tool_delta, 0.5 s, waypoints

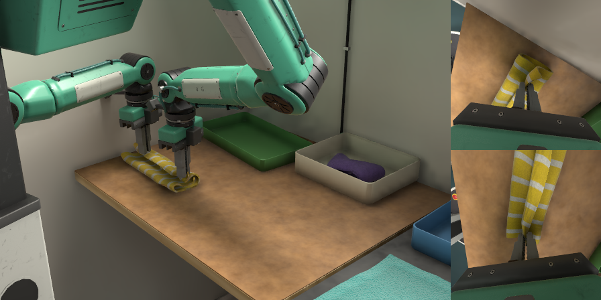R -110 597 1227, 0 100 0, 53 0 85, 5. L -218 598 1366, 2 100 0, 53 -1 85, 5. Base. Camera 639, -1 41 91, 100 2 0

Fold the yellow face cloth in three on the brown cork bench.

R504485503501500500502 L506485502501501500501 B500500500
